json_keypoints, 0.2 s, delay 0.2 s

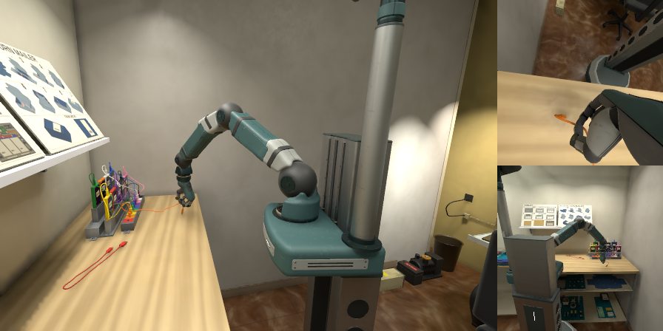R 511 -444 64, 57 -28 -77, -70 31 -64, 0, tips 18 39 107, 19 50 108, 7 45 63. Base. Camera 251 696 501, -6 -98 -20, -100 6 3
{"arm": {"points": [442.1, -410.2, 156.8, 518.1, -446.6, 70.8, 504.0, -440.4, 58.1], "thumb": [18.0, 39.1, 106.7], "index": [19.2, 50.5, 107.9], "middle": [6.7, 45.0, 63.0]}, "base": [0.0, 0.0, 0.000]}

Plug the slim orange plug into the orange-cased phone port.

{"arm": {"points": [464.7, -388.7, 136.3, 539.5, -420.5, 47.5, 524.9, -414.3, 35.3], "thumb": [18.9, 47.9, 101.5], "index": [21.2, 41.5, 101.9], "middle": [6.7, 45.1, 62.9]}}
